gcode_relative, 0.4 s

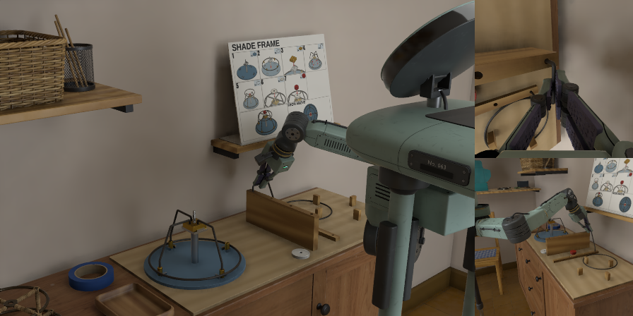R 827 -82 137, 56 4 -82, 82 6 57, 4. Camera -608 977 761, 79 -53 -29, -56 -83 1

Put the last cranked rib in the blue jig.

G91 G1 X3.1 Y-0.4 Z0.2 A-0.4 B3.1 C2.6 S0.0
